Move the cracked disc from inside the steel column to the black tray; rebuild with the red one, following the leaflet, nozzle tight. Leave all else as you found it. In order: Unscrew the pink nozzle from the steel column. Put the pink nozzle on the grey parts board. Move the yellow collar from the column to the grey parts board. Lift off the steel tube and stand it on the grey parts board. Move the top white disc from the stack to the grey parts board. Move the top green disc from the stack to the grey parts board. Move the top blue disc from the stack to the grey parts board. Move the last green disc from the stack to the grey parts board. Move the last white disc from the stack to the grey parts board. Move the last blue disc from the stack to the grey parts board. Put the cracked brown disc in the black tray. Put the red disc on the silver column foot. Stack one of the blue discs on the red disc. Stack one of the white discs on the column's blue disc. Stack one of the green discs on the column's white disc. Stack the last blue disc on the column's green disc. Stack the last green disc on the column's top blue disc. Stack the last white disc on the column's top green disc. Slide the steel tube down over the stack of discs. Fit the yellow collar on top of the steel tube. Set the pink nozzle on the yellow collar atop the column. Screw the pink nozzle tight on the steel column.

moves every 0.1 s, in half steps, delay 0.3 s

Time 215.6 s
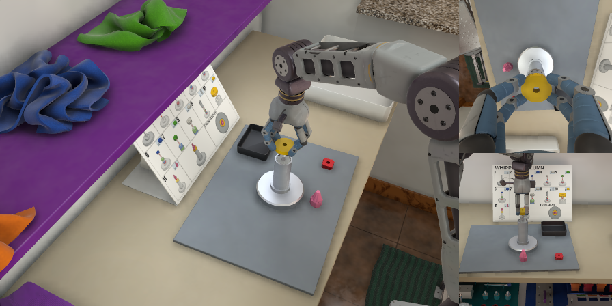C545 R533686453500600500409500543032t519477647i518525647m482526647r482477646e582594378

R501572422
R502580423
R502580423
R500580425
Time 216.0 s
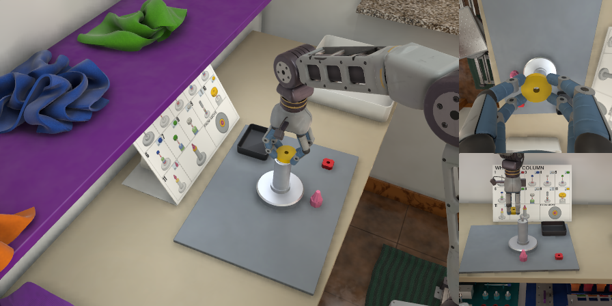C545 R533687441500600501409500542032t519477647i518525647m482526646r482477646e585590370

R502580426
R503582431
R500582438
R500584453
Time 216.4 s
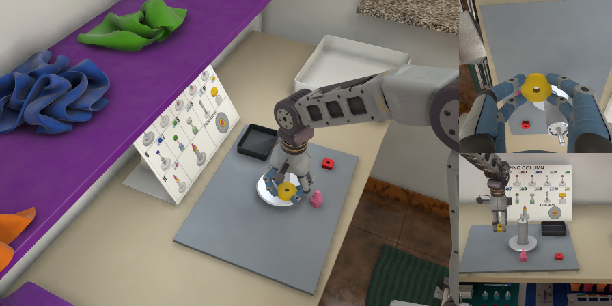C545 R533705425500600501409500542032t519477647i518525647m482526646r482477646e584589365

R501578470
R500560487
R500538497
R500518500
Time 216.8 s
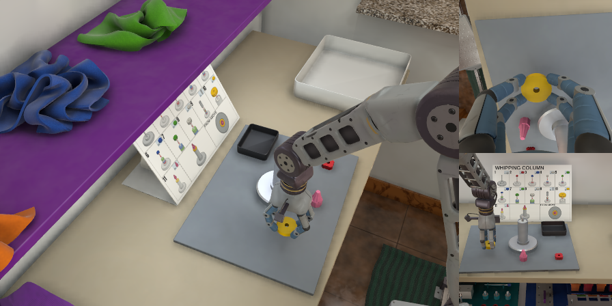C545 R533722412500600500409500542032t519477647i518525647m482526646r482477646e579591366

hold
R500500500
hold
Rt500510497i500486496m500486497r500512497
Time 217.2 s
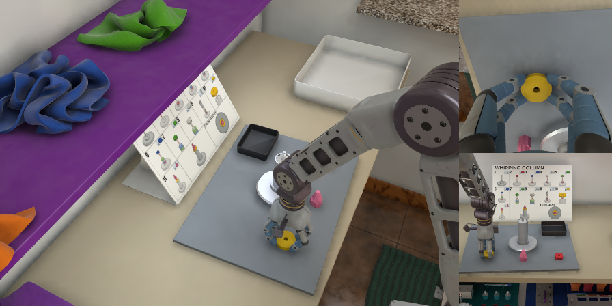C545 R533732410500600500409500542032t519478647i518525647m482526646r482478646e574594370

Rt500503499i500495499m500495499r500504499
R500498500t500499500i500501500m500501500r500499500
hold
R500498500t500499500i500501500m500501500
R500498500r500499500
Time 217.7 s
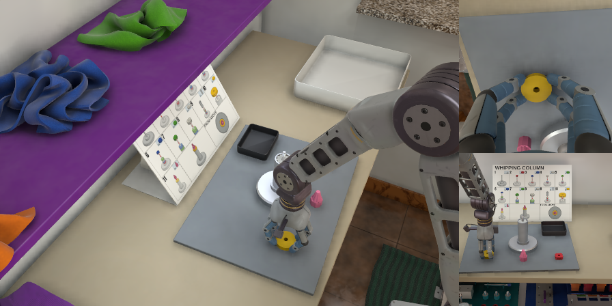C545 R533732410500600500409500542033t519477647i518526647m482526647r482477647e574594370

R500494500t500497500i500503500m500503500r500497500
R500476503t499492500i500507500m500507500r500493500
R501456507t499490500i500510500m500509500r500490500
R501438523t500489500i500510500m500511500r500489500
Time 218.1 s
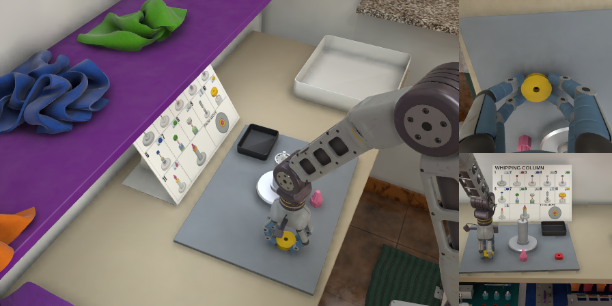C545 R533731410500600500409500542036t519475647i518528647m482528647r482475647e574594370

R499428540r500492500
R499424555i500503500m500504500r500495500
R498426567m500500499
R498428577m500499500
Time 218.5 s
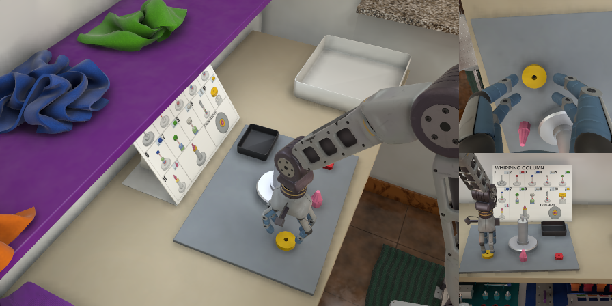C545 R534721413500600500409499542058t519463647i518538647m482538647r482464647e579591367

R499430581m500499500
R499432584
R499432584
R500436585
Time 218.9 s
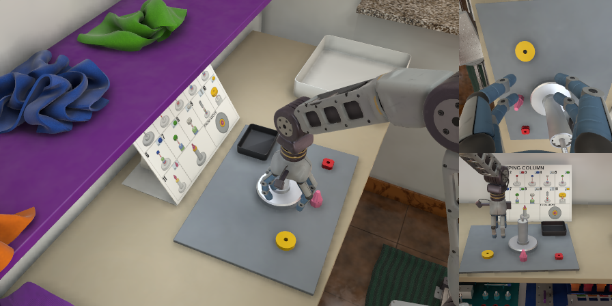C545 R533705428500600500409500542062t519461647i518539647m482540647r482461647e583590367

R499444581
R498472561
R499498540
R500508518
